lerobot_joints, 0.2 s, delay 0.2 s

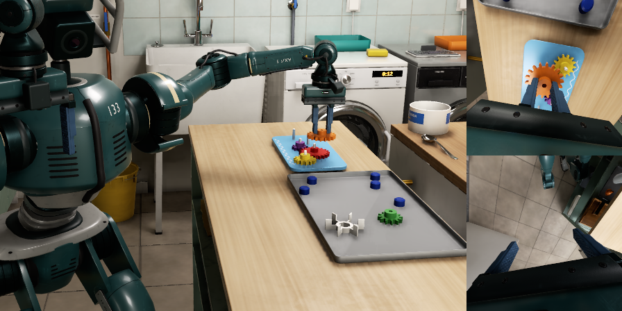R joints 157 45 -121 103 -44 102 -131, 350 -226 294, 0 0 -100, 0 100 0, 110. L joints 78 120 -71 77 -86 100 -80, 126 715 100, 1 -1 -100, -63 -78 0, 25. Torso joints 265. Base. Camera 1223 -627 603, -70 64 -32, 68 74 0
{"right_j1.pos": 156.7, "right_j2.pos": 45.5, "right_j3.pos": -121.2, "right_j4.pos": 102.9, "right_j5.pos": -43.8, "right_j6.pos": 101.7, "right_j7.pos": -130.6, "right_grip.pos": 100, "left_j1.pos": 78.1, "left_j2.pos": 119.9, "left_j3.pos": -70.7, "left_j4.pos": 77.4, "left_j5.pos": -85.7, "left_j6.pos": 100.0, "left_j7.pos": -79.9, "left_grip.pos": 23, "t1.pos": 264.8, "forward.pos": 0.0, "left.pos": 0.0, "turn_left.pos": 0.0}

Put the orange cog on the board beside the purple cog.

{"right_j1.pos": 156.7, "right_j2.pos": 45.4, "right_j3.pos": -121.2, "right_j4.pos": 102.8, "right_j5.pos": -43.8, "right_j6.pos": 101.7, "right_j7.pos": -130.6, "right_grip.pos": 100, "left_j1.pos": 76.0, "left_j2.pos": 120.8, "left_j3.pos": -72.5, "left_j4.pos": 59.5, "left_j5.pos": -86.5, "left_j6.pos": 98.4, "left_j7.pos": -97.9, "left_grip.pos": 0, "t1.pos": 264.7, "forward.pos": -0.1, "left.pos": 0.0, "turn_left.pos": 0.0}
